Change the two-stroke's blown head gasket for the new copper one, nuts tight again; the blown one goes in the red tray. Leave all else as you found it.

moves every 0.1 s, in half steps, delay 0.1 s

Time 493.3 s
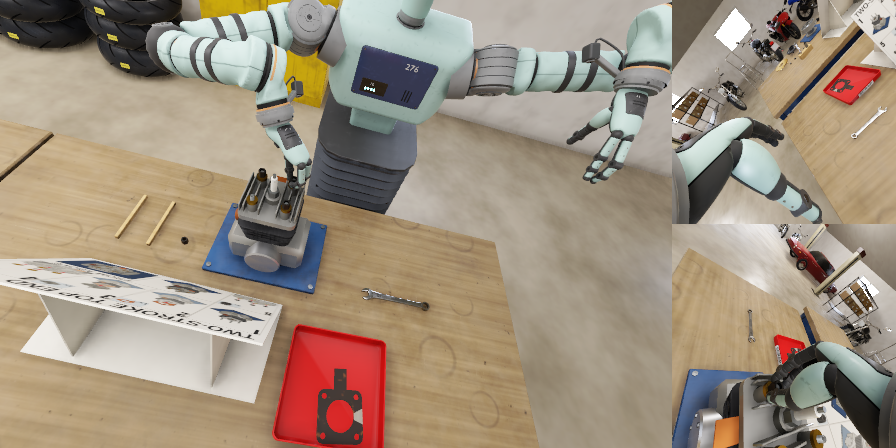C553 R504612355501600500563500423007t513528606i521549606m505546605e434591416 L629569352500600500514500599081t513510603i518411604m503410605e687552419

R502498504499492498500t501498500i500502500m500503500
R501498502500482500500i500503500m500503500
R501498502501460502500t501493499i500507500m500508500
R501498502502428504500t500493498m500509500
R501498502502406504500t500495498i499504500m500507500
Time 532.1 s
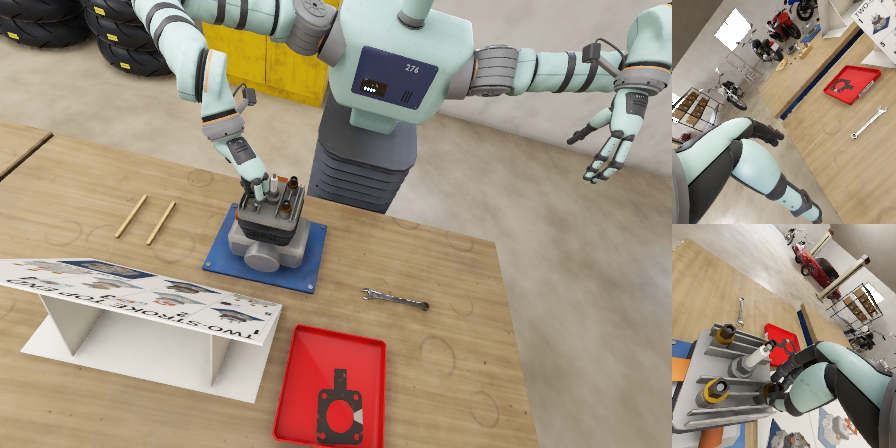C553 R486611341501600500571499429012t513526605i521551606m505550605e433565420 L629569352500600500514500599081t513510603i518411604m503410605e687552419

R497498503498406495500t500496500
R498498501497394488500t500499500i499502500
R497498499496392482500
R497498499500392480500
R500500500505390482500
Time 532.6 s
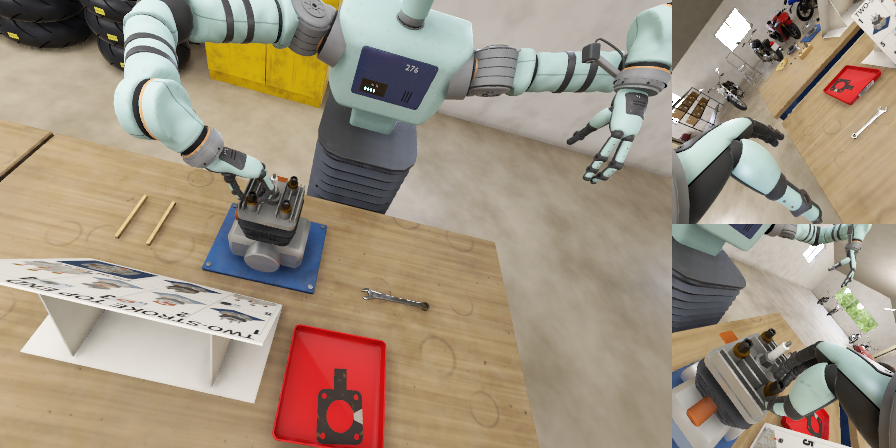C553 R485612341512599502598488513022t513522605i520557606m505557605e439571407 L629569352500600500514500599081t513510603i518411604m503410605e687552419

R503498501507396490500
R504494500504406498500
R507494501497406503500
R508494503489398509500e610432452
R504492505482394510500
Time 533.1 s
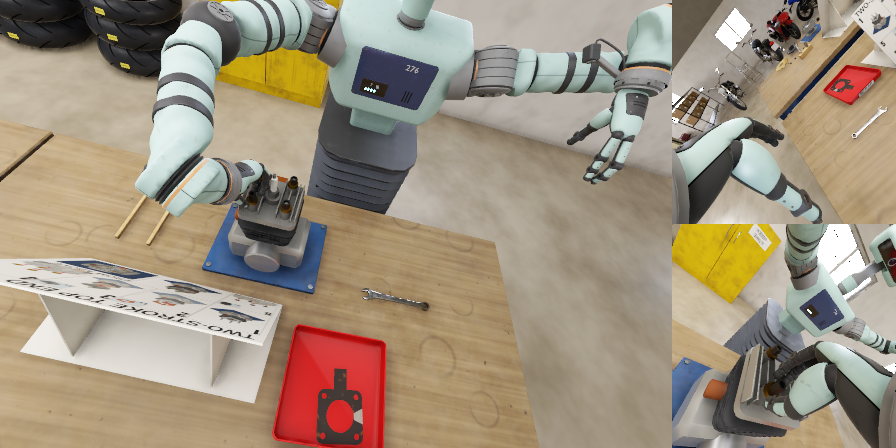C553 R486612341510598515544482588022t513522605i520557606m505557605e464565384 L629569352500600500514500599081t513510603i518411604m503410605e687552419

R500492509479390507500
R495496509482390504500
R494496507485390500500
R497496503490392498500
R499496503495392498500
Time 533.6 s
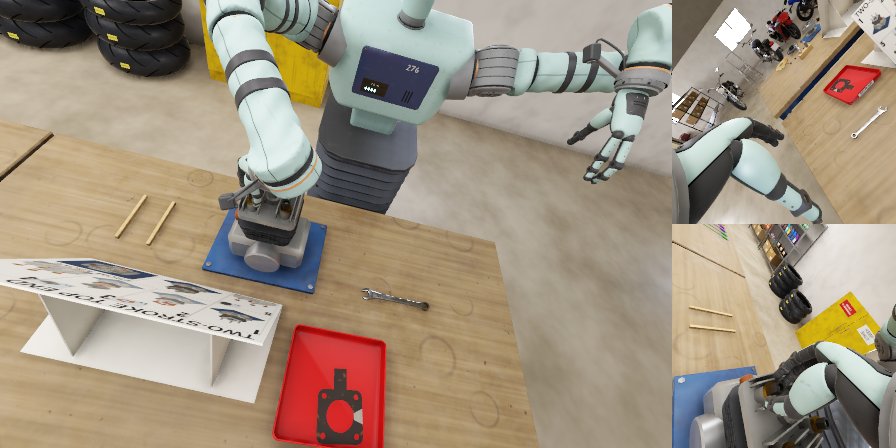C553 R486612341500600501436499577022t513522605i520557606m505557605e473546386 L630569352500600500514500599081t513510603i518411604m503410605e687552419

R499496503497392497500e469476529
R497496503496394495500
R496498502498394495500
R496496502499394494500
R497496503500394496500
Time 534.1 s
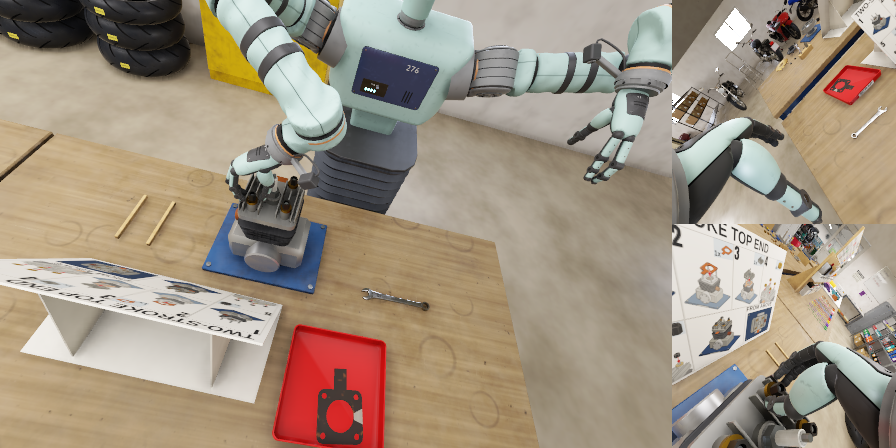C553 R486612341503600501400503493022t513522605i520557606m505557605e464541394 L630569352500600500514500599081t513510603i518411604m503410605e687552419

R499498503500394496500
R499498503499394498500
R498498501498394501500
R497498503496394502500
R497498503496394500500
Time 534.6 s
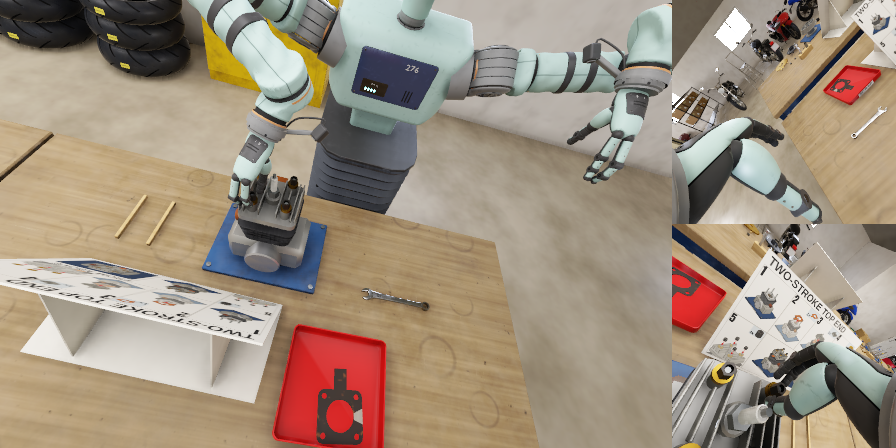C553 R487612341500600503466503406022t513522605i520557606m505557605e444544413 L630569352500600500514500599081t513510603i518411604m503410605e687552419

R496496502495422498500
R496496500497468497500
hold
hold
R499498503502506499500t500502500i500498500
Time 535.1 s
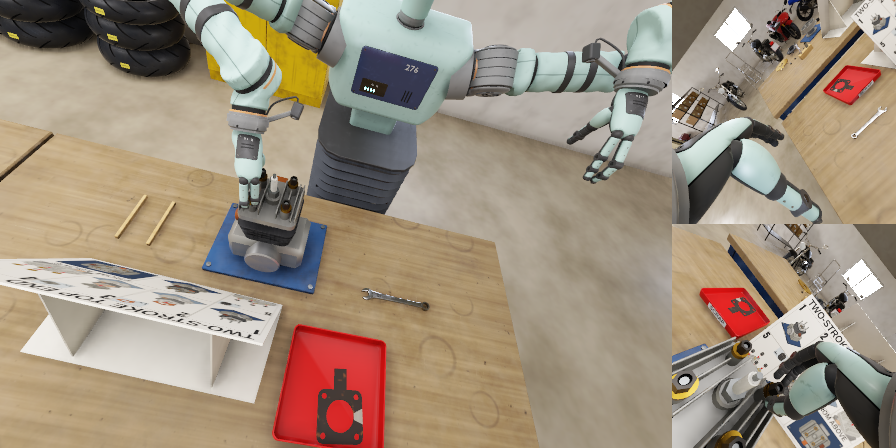C553 R486611341500600501501501400022t513522605i520557606m505557605e439547419 L629569352500600500514500599081t513510603i518411604m503410605e687552419

R499498503502534499500t500506500i500494500m500495500
R499498503504558498500t500506500
R500496500502544499500t500506500i500494500m500495500
R500496500500518500500t500505500i500494500m500495500
Rt500501500i500494500m500495500
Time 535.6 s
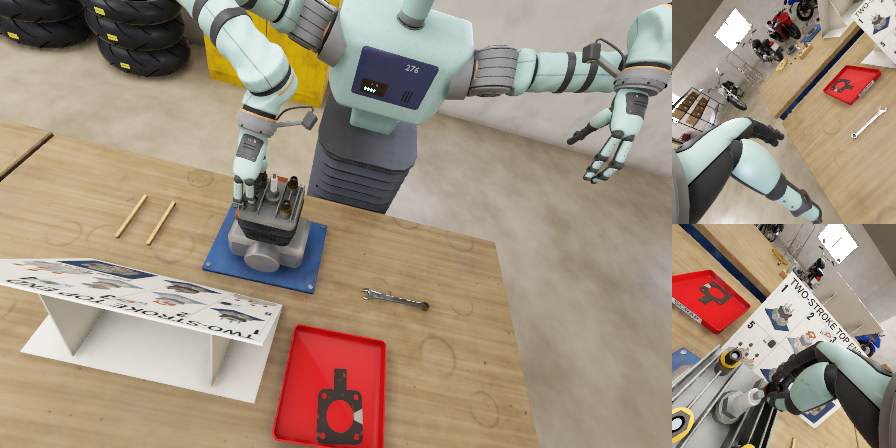C553 R486611341501600503471503404011t512527605i520550606m505552605e442545415 L630569352500600500514500599081t513510603i518411604m503410605e687552419

R499498503500504500500i500493499m500495500
R499498503500514500500t501505499i500497499m500499500
R499498503502530499500t501510497i499497498m500498498
R499498503504562498500t502514496i498496498m500497498
R498498501504590498500t502511497m500498498
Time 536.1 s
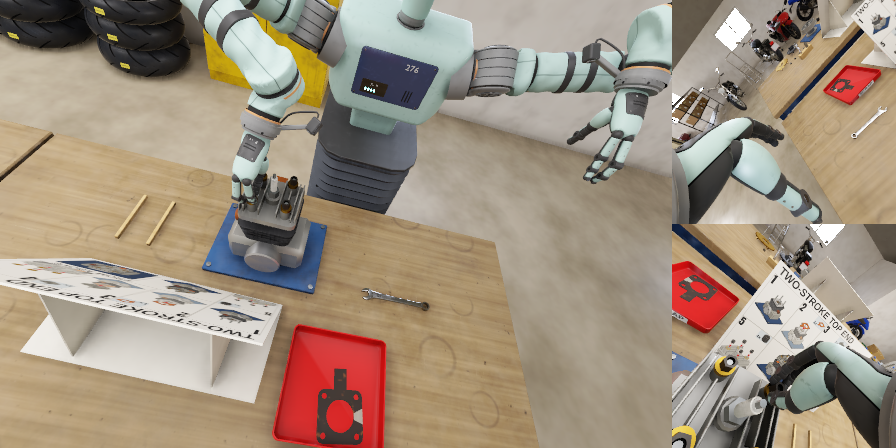C553 R486612341503600504445505416006t512529605i521547606m505549605e446543410 L630569353500600500514500599081t513510603i518411604m503410605e687552419

R498498501503600501500m500498499
R498498501501602502500t502511497i499494498m500497499
R499496503500602504500t502512496
R499496503499602507500i499494498m500496498
R499498503501604506500
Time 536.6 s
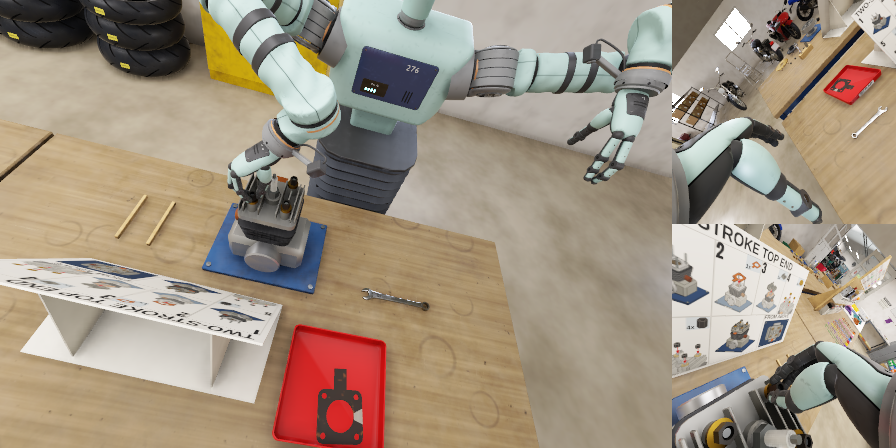C553 R486612341504600500400504499005t512530605i521547606m505549605e463541395 L630569352500600500514500599081t513510603i518411604m503410605e687552419

R499498503502604505500t503512496
R499498503502602504500
R499498503502602504500
R497498503503602503500
R497498503503600503500
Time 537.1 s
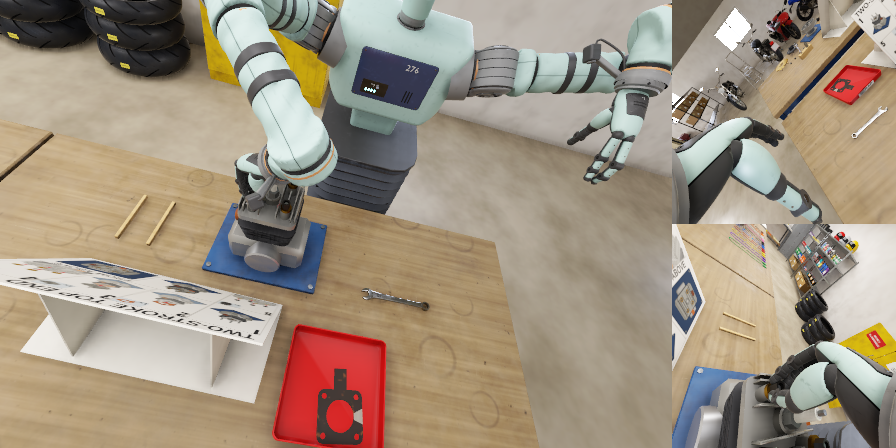C553 R486612341500600501437499578005t512530604i521547606m505549605e472546387 L630569352500600500514500599081t513510603i518411604m503410605e687552419

R499498503505600502500
R499498503507600501500i498493497
R499498503508600499500
R497498503508602499500
R498498505507602497500
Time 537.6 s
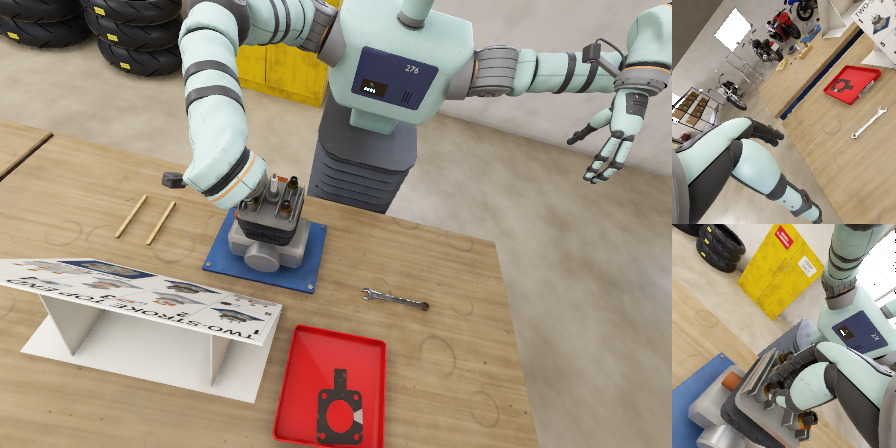C553 R486612341503600507530493595005t513531604i521547606m505549605e468557384 L629569352500600500514500599081t513510603i518411604m503410605e687552419

R498498505504600498500
R498498505498602501500
R501498506497604503500
R502498505496604506500
R503498503497602508500
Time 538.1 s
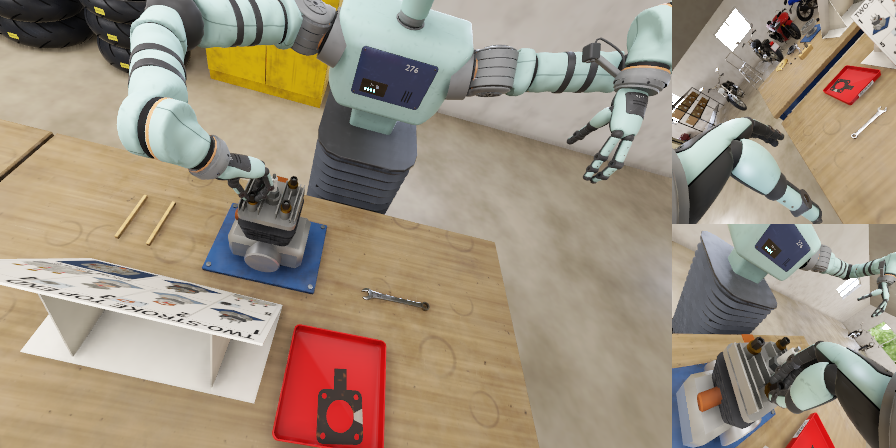C553 R486612341506600503596493527004t512531604i521547605m505549605e446569399 L629569353500600500514500599081t513510603i518411604m503410605e687552419

R503498503499602507500
R503498501501602506500
R503498501500602504500e476484554
R503498501499596503500
R502498499499558498500
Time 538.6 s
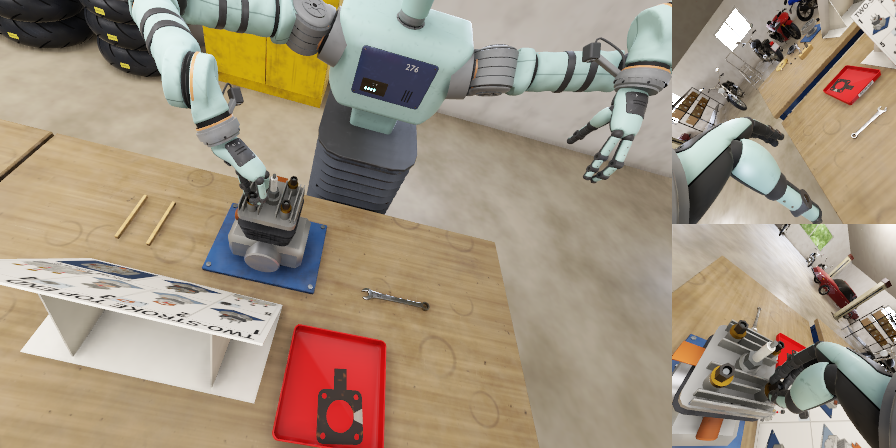C553 R486612342500600500576500434004t512530604i521546605m505549605e433567418 L629569353500600500514500599081t513510603i518411604m503410605e687552419

R502496499
hold
R502496499500500500500
hold
hold
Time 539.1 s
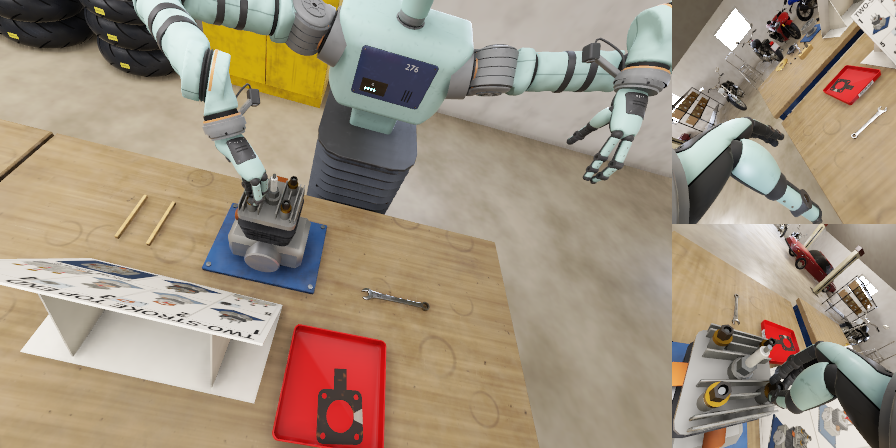C553 R486612342501600500563500423004t512530604i521546605m505548604e432565421 L629569352500600500514500599081t513510603i518411604m503410605e687552419

Rt503509497i498495498m500498499
R500498500500498500500t501503500i499498500m500499500
R500498500500496500500t500499500i500501500m500501500
R500498500500494500500t500499500i500502500m500502500
R500498500500484500500t500499500i500502500m500502500
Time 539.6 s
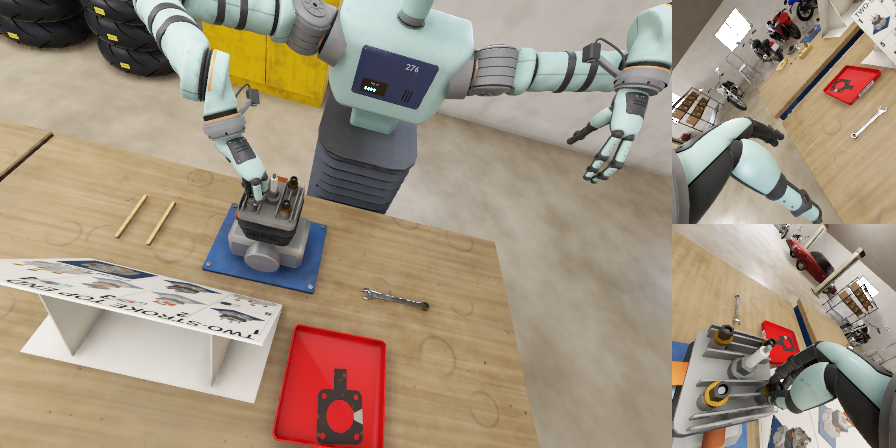C553 R486612341501600500565499424007t512528605i521547605m505549605e432565421 L630569353500600500514500599081t513510603i518411604m503410605e687552419

R501498502497468499500t500498500i500503500m500503500
R499498503498436496500t500495499i500507499m500506500
R497498503498406495500t501494499i500509499m500506500
R498498501496394486500t501496499i499507500
R500498500498392481500t501498500i499503501m500502501
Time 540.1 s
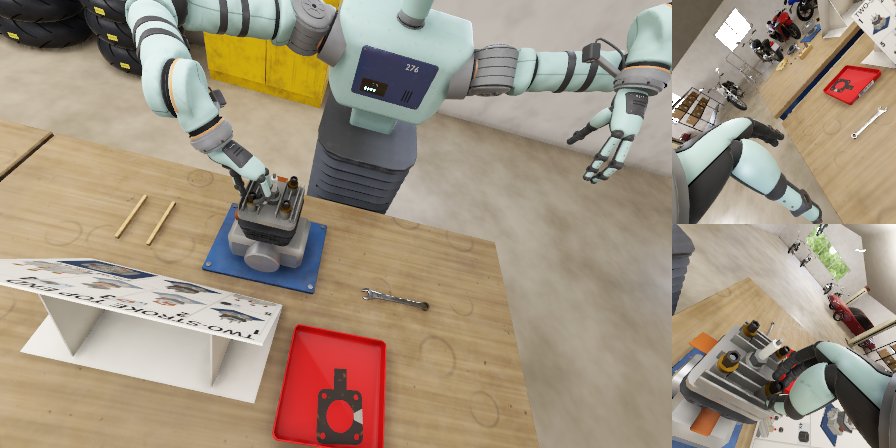C553 R486612341504600499596496471020t512523604i521555604m505555605e434569415 L629569352500600500514500599081t513510603i518411604m503410605e687552419

R500498500500390480500
R500498500504390483500
R504496500506398489500
R507494501505404496500
R507492501497404503500
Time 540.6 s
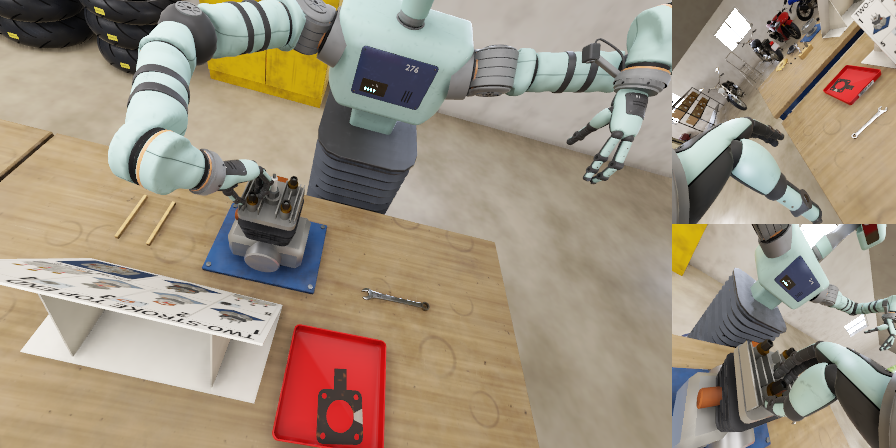C553 R485613341515598514567479572022t513522604i520557605m505557605e459568388 L629569352500600500514500599081t513510603i518411604m503410605e687552419

R510490502488398507500e607432451
R507492506484392507500
R501492508481392506500
R499494507481392502500
R496496506487390499500
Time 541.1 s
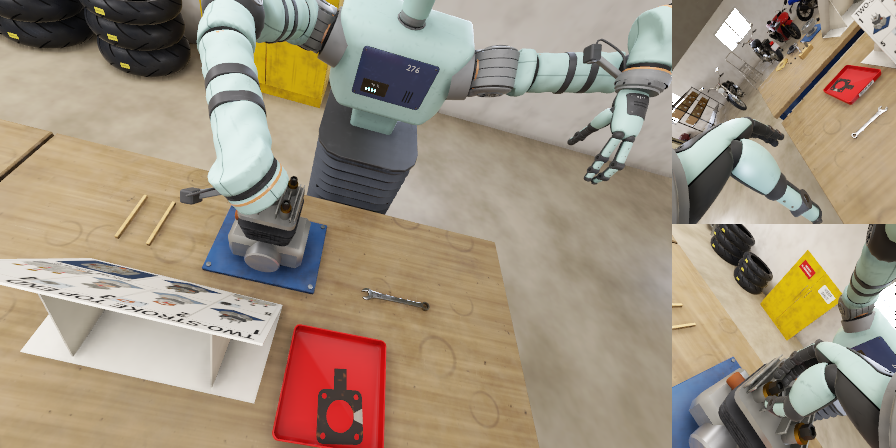C553 R486612341500600507484494599022t513522604i520557605m505557605e474554383 L630569352500600500514500599081t513510603i518411604m503410605e687552419

R498496505490392498500
R500496504494392496500
R499496503497392497500
R499496503498394496500
R497498503499394494500e452486539
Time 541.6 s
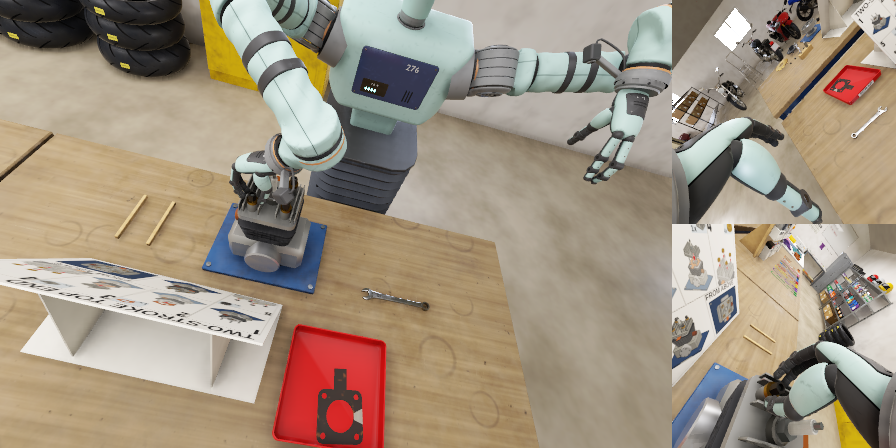C553 R486612341501600500406501534022t513522604i520557605m505557605e470542390 L630569352500600500514500599081t513510603i518411604m503410605e687552419

R496498502499394494500
R496496502499394494500
R496496502500394496500
R499498503499394498500
R501498502497394499500e431530561
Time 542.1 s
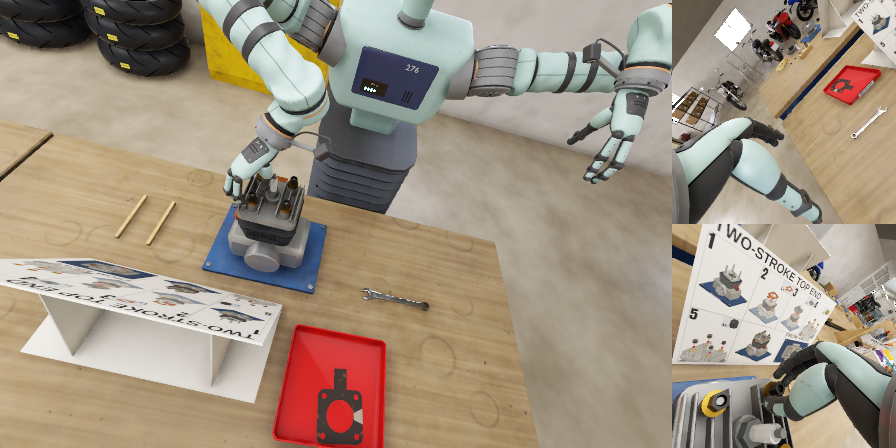C553 R486612341503600504423505436022t513522604i520557605m505557605e454540403 L630569352500600500514500599081t513510603i518411604m503410605e687552419

R499498503496392500500
R497498503496394500500
R496496502495424498500
R496496500497468497500
R496498502499494498500
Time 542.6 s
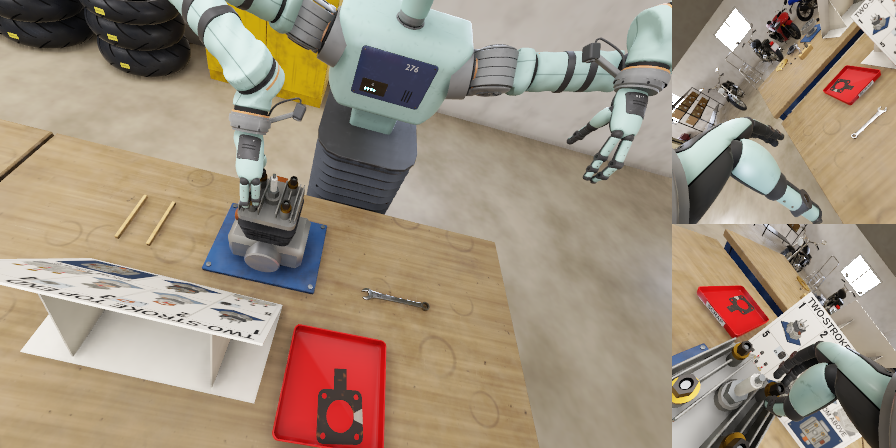C553 R486612341500600501501501400022t513522604i520557605m505557605e439548419 L629569353500600500514500599081t513510603i518411604m503410605e687552419

hold
Rt500501500i500499500m500499500
R498496501502516499500t500505500i500494500m500495500
R498496501502538499500m500495500
R501498502502536499500t500505500i500494500m500494500
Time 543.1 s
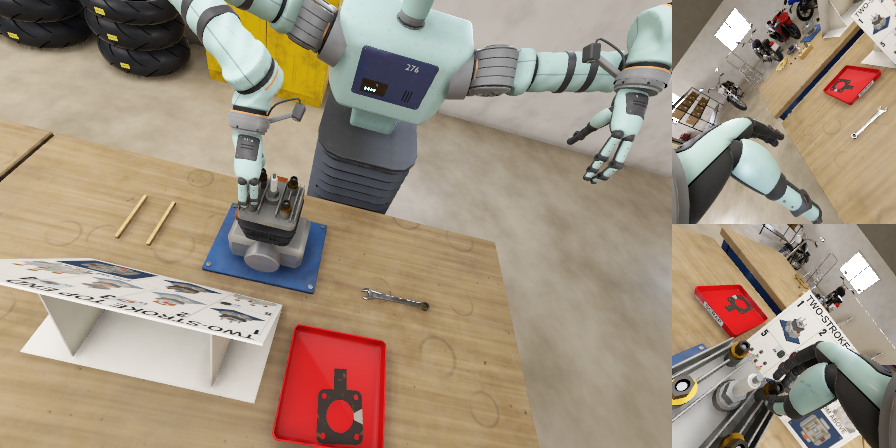C553 R486612341500600502492502400017t513524604i520554606m505554606e439547418 L629569352500600500514500599081t513510603i518411604m503410605e687552419

R501498502500518500500t500504500i500494500m500494500
Rt500504500i500494500m500494500
R499498503500502500500t500499500i500494500m500496500
R499498503502510499500t500502499i499496499m500498498
R499498503502522499500t500506498m500496497
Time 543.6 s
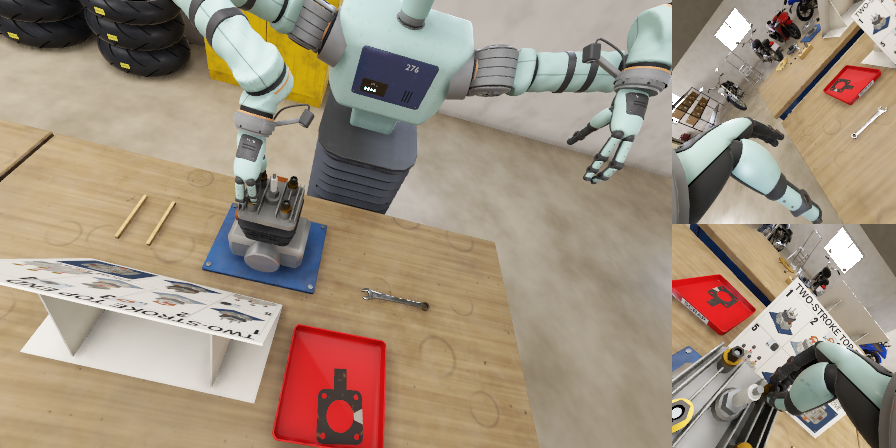C553 R486612341501600502478503403009t513526605i521547606m505549607e441547416 L629569352500600500514500599081t513510603i518411604m503410605e687552419

R501498502502548499500t501510497i498496498m500494497
R499498503504578498500
R499496503504596498500t501508498e559476439
R499496503503602501500t501509498i499496498
R500498504501604502500t501510497i499495498m499492497
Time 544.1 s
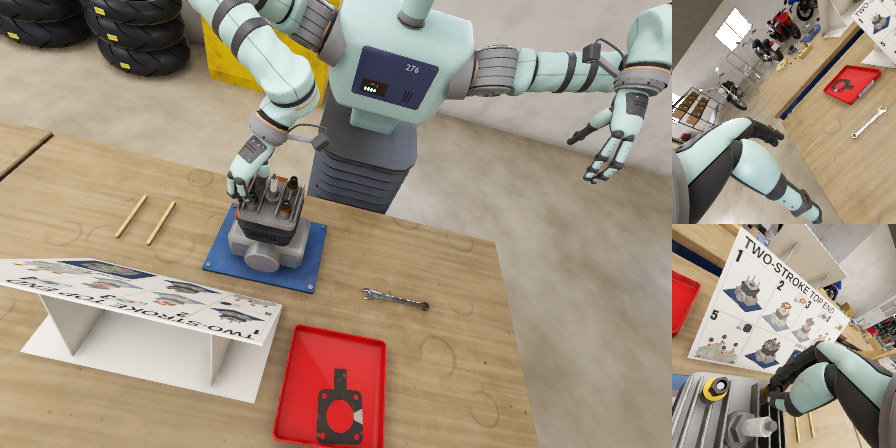C553 R486612341505600503423506436008t513527604i520546606m506549606e449543406 L630569352500600500514500599081t513510603i518411604m503410605e687552419

R502498504500602504500t501512496
R502496504501602506500
R502496504501602506500t502511497m500492496
R502498504502602505500
R502498504502602504500
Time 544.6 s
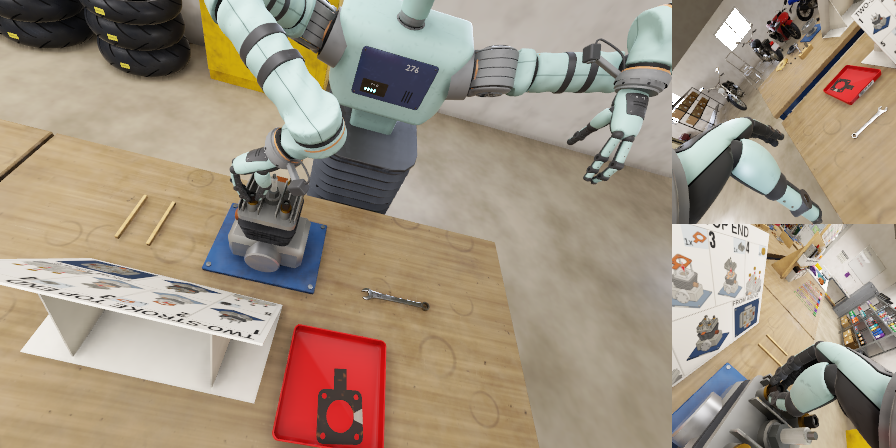C553 R486612341501600500408501539007t511528604i520546605m505550607e468543390 L630569352500600500514500599081t513510603i518411604m503410605e687552419

R502498504501602502500
R502498504503602501500
R501498502505602502500t506510497
R500498500505602502500t507508498i499496499
R500498500507600501500t508509497i499495498m499490495
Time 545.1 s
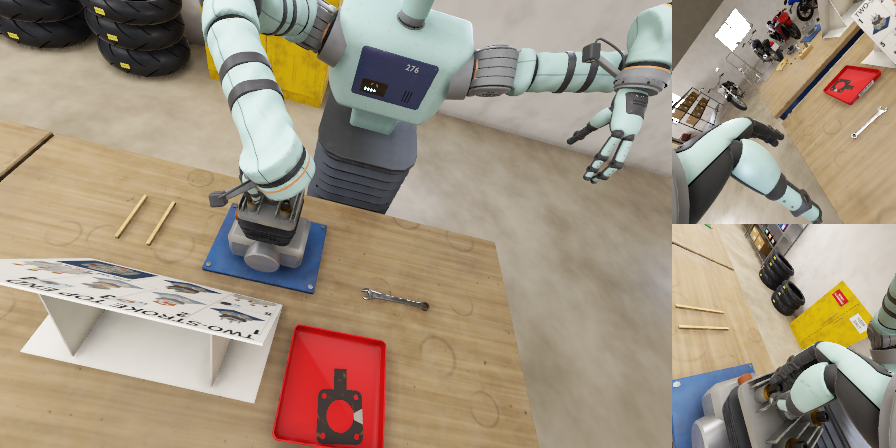C553 R486612341500600503472497596007t510529604i520546605m506551607e473550385 L630569352500600500514500599081t513510603i518411604m503410605e687552419

R500498500508600499500t502510497i498495498m499491496e466556497
R501500502507600497500
R500500504507602497500t502509497
R502500504504602498500
R503498503498602501500t506509497i499499499
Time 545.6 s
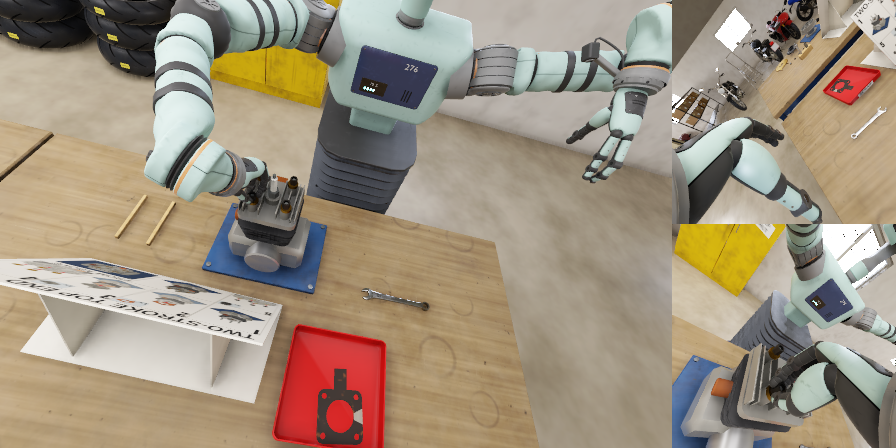C553 R485612341506599509564489576005t508530603i519543604m505553607e460564387 L629569353500600500514500599081t513510603i518411604m503410605e687552419

R504498500495602504500
R505498498494602507500e427522578
R507498495495576504500
R505498496497534499500
R503498497497508499500t504511497i500501501
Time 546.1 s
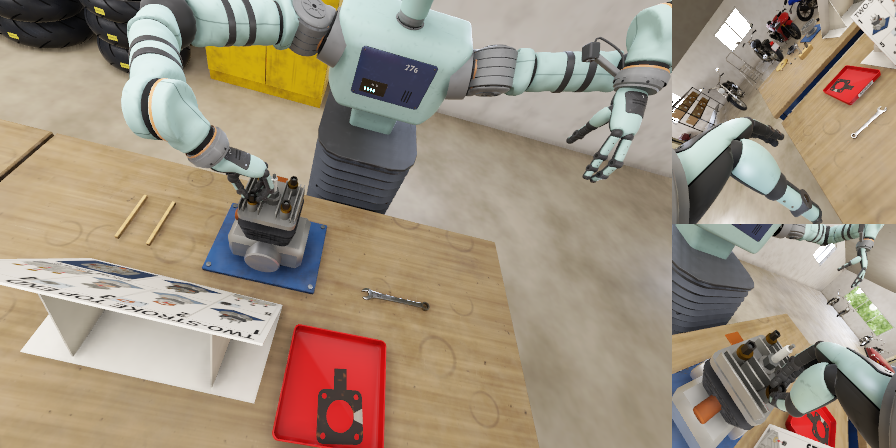C553 R486612342506600502600494505006t510529604i519542603m505553607e439573406 L629569353500600500514500599081t513510603i518411604m503410605e687552419

hold
Rt503510497
Rt501505499m500495498
R500498496497498497500t497499500i500500499m500501500
R500498496498498495500t497498500i500501500
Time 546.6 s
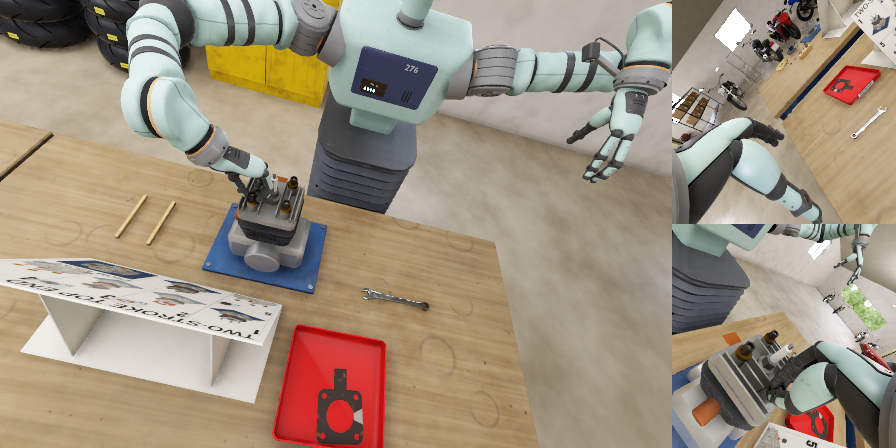C553 R486612342507600502600493504005t513529604i519542604m505553607e439573406 L629569353500600500514500599081t513510603i518411604m503410605e687552419

R500498496498496495500t498497500i500502500m500502500
R502498495497488493500t499497500i500503500m500503500
R503498497499478492500t500496500i500504500m500504500
R502498495501454493500t500495500i501512501m500504499
R502500495502424490500t501497500i500515501m500502498
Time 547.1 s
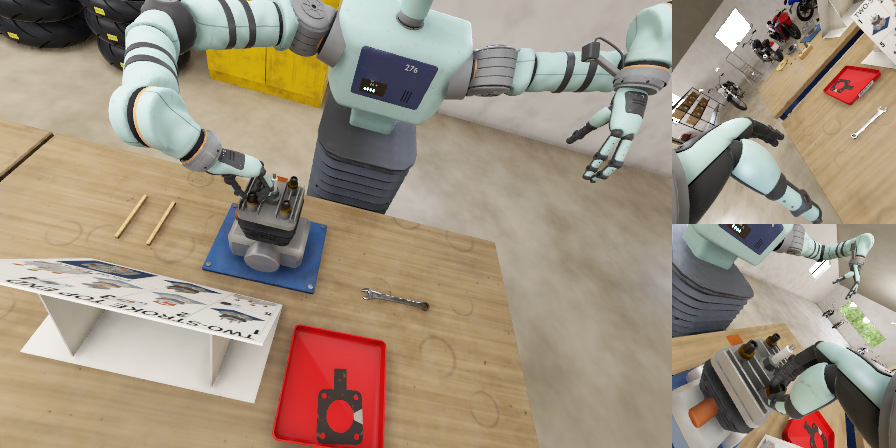C553 R485612342514599504597485517013t511525604i520545604m505556607e440574405 L629569353500600500514500599081t513510603i518411604m503410605e687552419

R503498497502410490500i500514501m500500499
R504496498499410494500i500507501
R504492500499432498500i500500501
R503492503498466501500t501499501i500497501
Ri500497500
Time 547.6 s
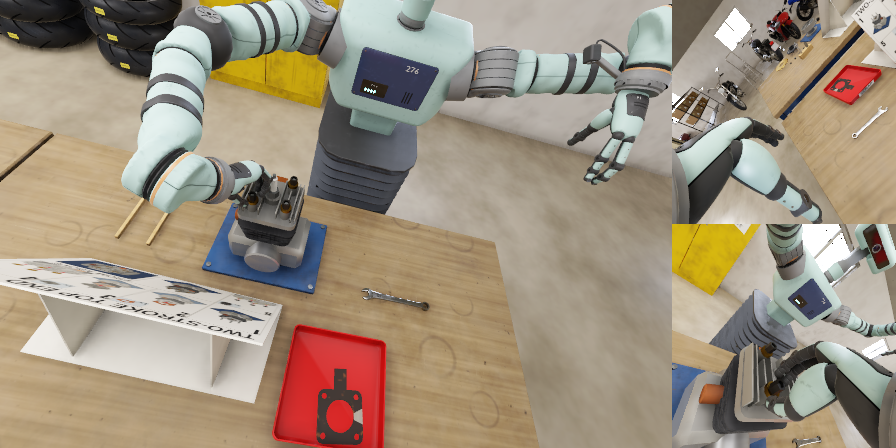C553 R486612341514598517563478575023t512523604i520559605m505557606e460568386 L630569352500600500514500599081t513510603i518411604m503410605e687553419

hold
hold
R499498503500500500500
R502498504500504500500t500504500i500497500m500496500
R501498506497520503500t500507500i500495500m500494500
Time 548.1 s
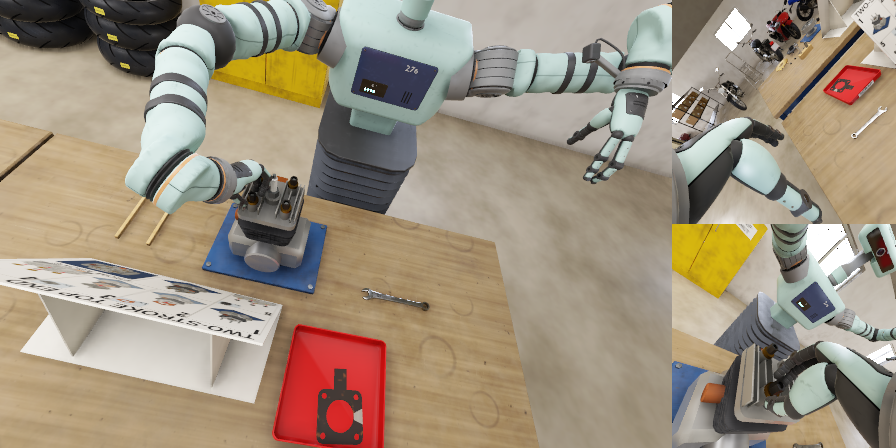C553 R486612341513598516561479576022t513522605i520557605m505557606e462567385 L629569352500600500514500599081t513510603i518411604m503410605e687553419

R500498509494540507500i500495500m500494500
R499498507492550508500t500506500i500495500m500494500
R500496504492550508500t501501499i500495500m500494499
R501496506494532507500i500495500m500498499
R500496504496512506500t501505498i500499499m500496498
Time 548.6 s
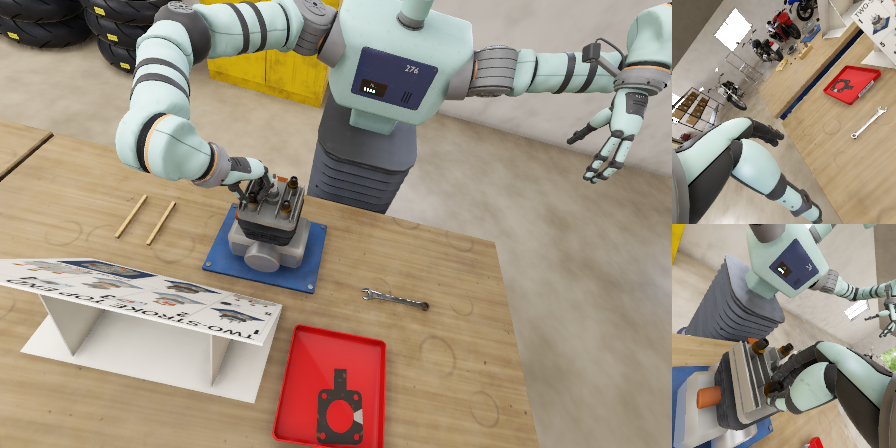C553 R486612341510599506587489548011t512527605i520549606m506551607e448572396 L629569353500600500514500599081t513510603i518411604m503410605e687553419

R501498502t501510498i499498499m500495498
R501498502498504501500t501513497i499497498m500494498
R499496503498514501500t501510498m499496498
R500496504499530503500i499495498
R502498504498562505500t501509497
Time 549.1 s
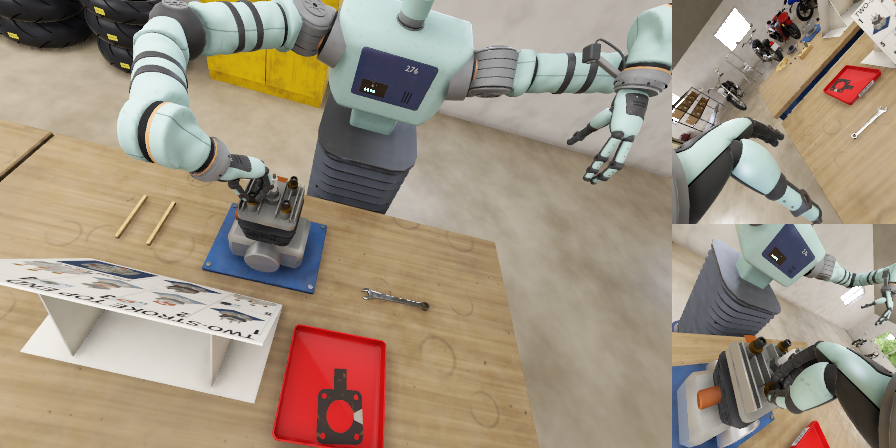C553 R486612341507600503593492536006t512530605i520550605m505548605e445573399 L629569352500600500514500599081t513510603i518411604m503410605e687553419

R502498504499592507500
R502498505500604509500t502510497i499494498m500497499
R502496505501598506500t504511497
R502496504500562500500m500496499
Rt508511497
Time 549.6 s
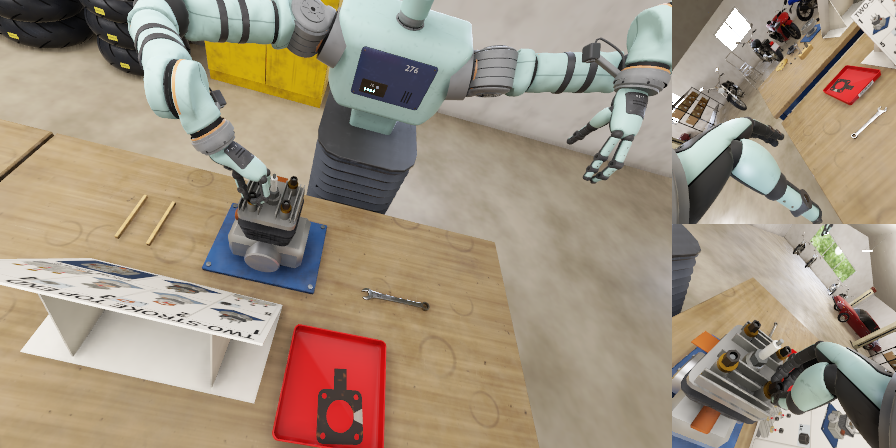C553 R486612341501600500592499460004t508531604i520548605m505547605e434574414 L629569352500600500514500599081t513510603i518411604m503410605e687553419

hold
R503496503500500500500
hold
Rt510511497
hold
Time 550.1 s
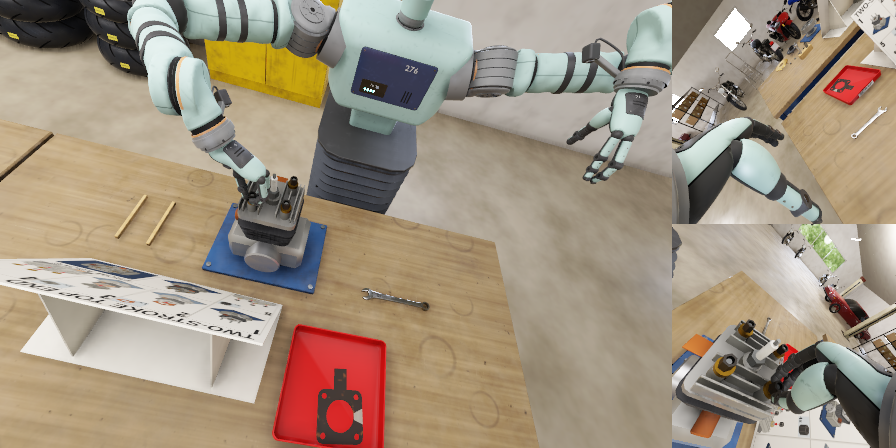C553 R486612341502600500590498456003t508531604i521548605m505546605e433573416 L629569352500600500514500599081t513510603i518411604m503410605e687553419

Rt508508498i498496499m500499499
Rt502503500i499499500
R502498505501498502500t499500500i500501500m500501500
R502498504501496502500t500499499m500501500
R502496504t501498499i501502499m500502500
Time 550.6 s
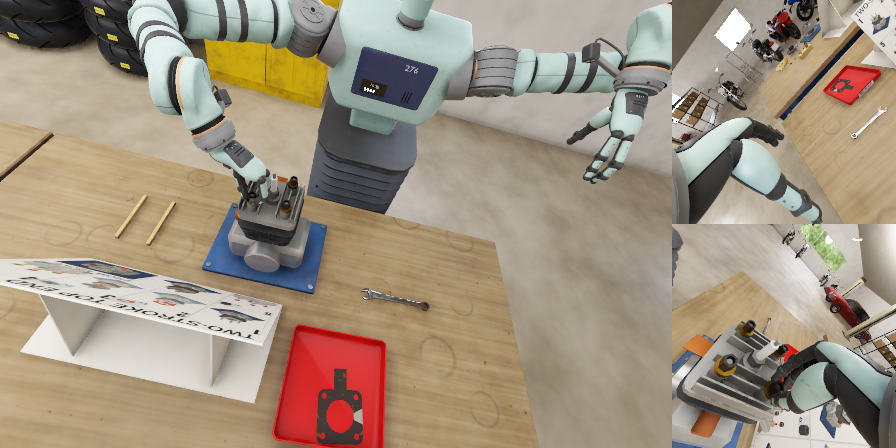C553 R486612341501600500590499456006t507530604i520549605m505547605e433573416 L629569352500600500514500599081t513510603i518411604m503410605e687553419

R502494504500498500500t501498500i500503500m500503500
R502490504500496500500t502494500i500506500m500508500
R502482504t504488500i500511500m500514500
R501476502t505489500i500508500
R498474501t503494501m501506501
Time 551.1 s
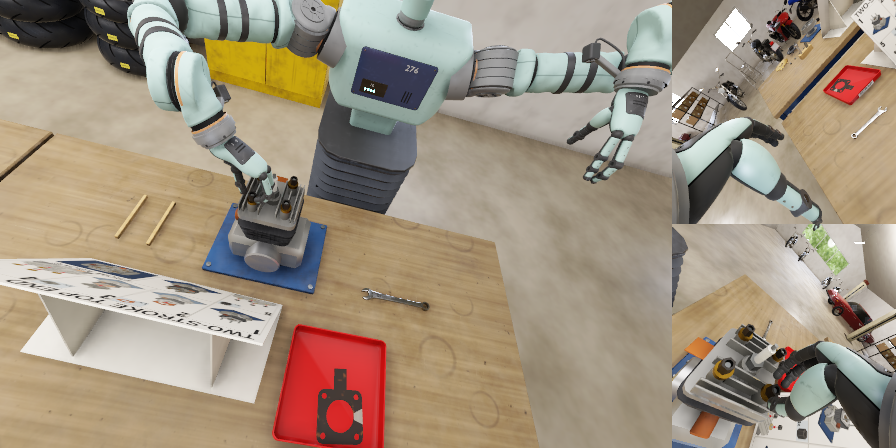C553 R486609341502600500591499458024t510521604i521558605m505558605e434573415 L629569352500600500514500599081t513510603i518411604m503410605e687553419

R499468503i499501501
R499448503500502500500t501501500
R496428506500504500500
R486420524
R473422543500502500500
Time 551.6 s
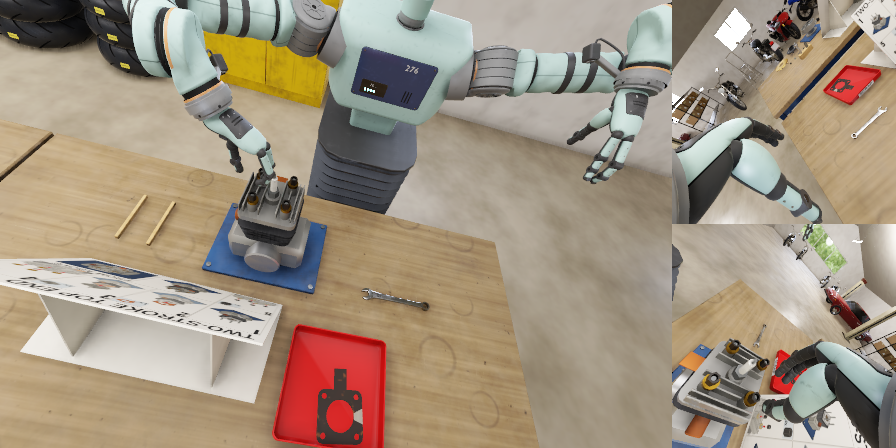C553 R485593343502600500590499457030t513518604i520560606m506561605e434566417 L629569352500600500514500599081t513510603i518411604m503410605e687553419

R459438562
R450456575
R445466579501500502500
R445466579
R447468578
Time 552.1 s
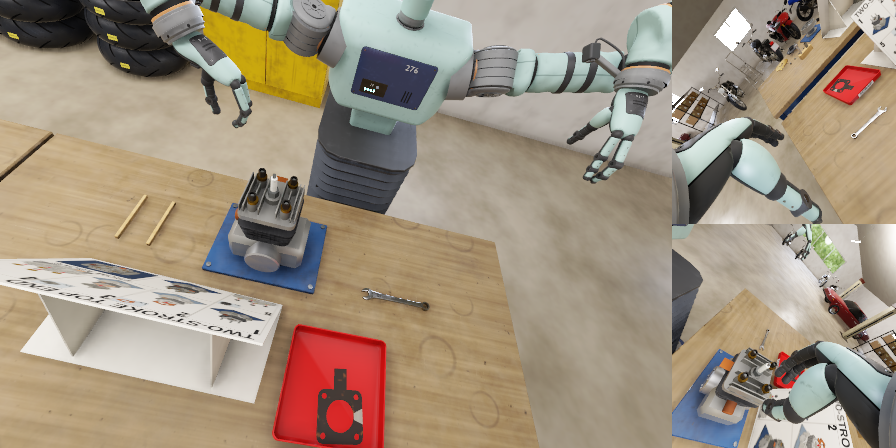C553 R472582360501600499590499456030t513518604i520560606m506561605e430560432 L629569353500600500514500599081t513510603i518411604m503410605e687553419

R447468578
R452470574503500501500
R457474567
R469480549
R482488528
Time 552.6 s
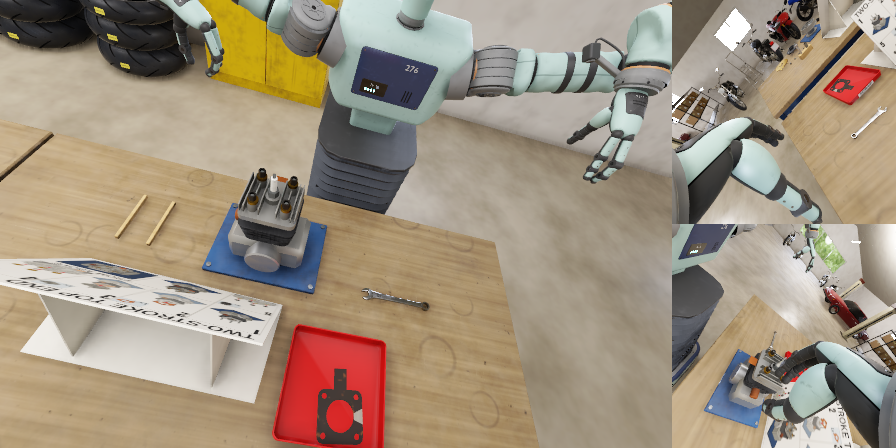C553 R459574379501600499590499455030t513518604i520560606m506561605e430553455 L629569353500600500514500599081t513510603i518411604m503410605e687553419

R492494512
hold
hold
hold
hold
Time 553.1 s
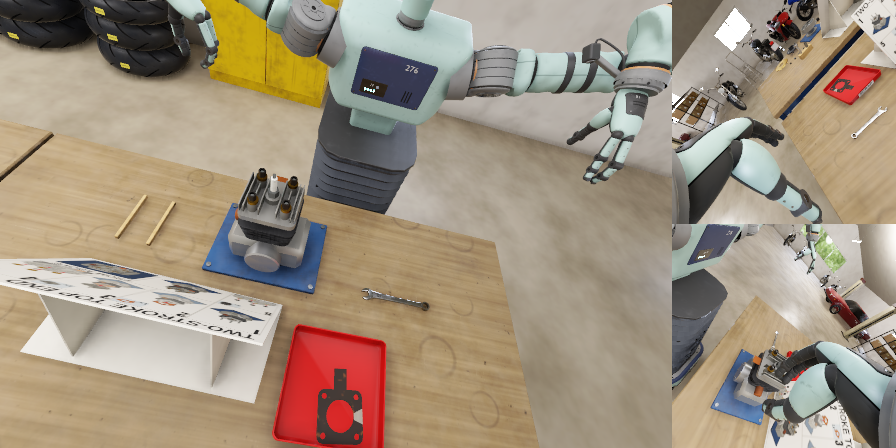C553 R457573381500600500590500456030t513518604i520560606m506561605e431552458 L629569352500600500514500599081t513510603i518411604m503410605e687552419

hold
hold
R502498504
hold
hold
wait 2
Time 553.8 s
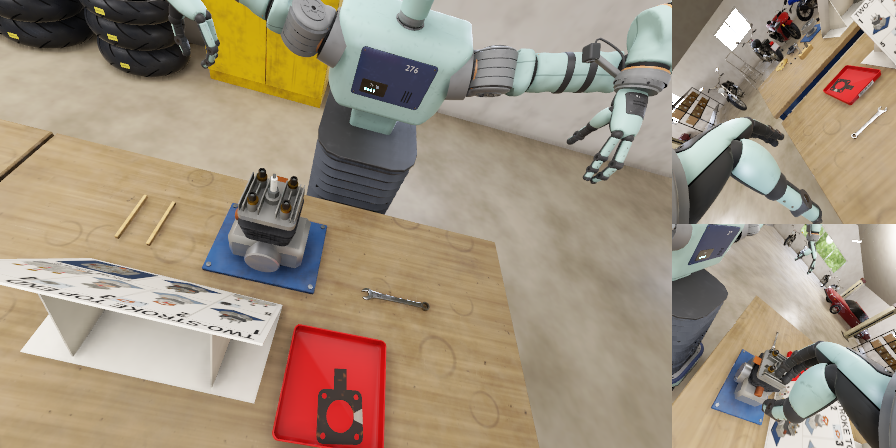C553 R458573382500600500590500456030t513518604i520560606m506561605e431552458 L629569352500600500514500599081t513510603i518411604m503410605e687552419

hold
hold
hold
hold
hold
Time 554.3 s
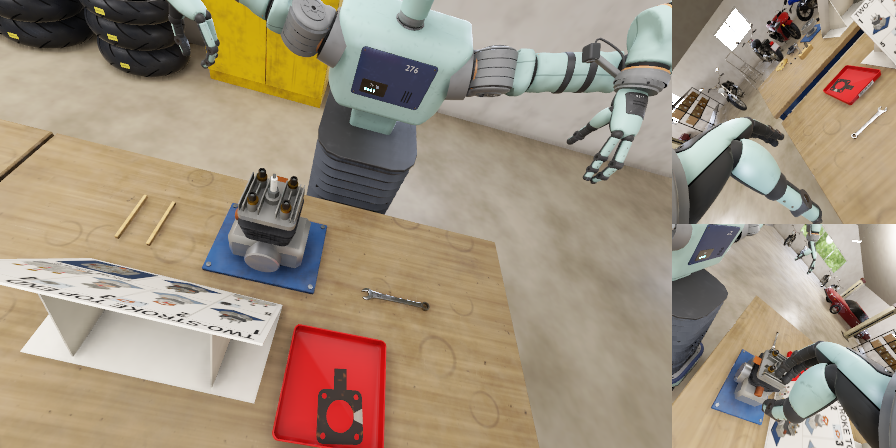C553 R458573382500600500590500456030t513518604i520560606m506561605e431552458 L629569352500600500514500599081t513510603i518411604m503410605e687552419

done
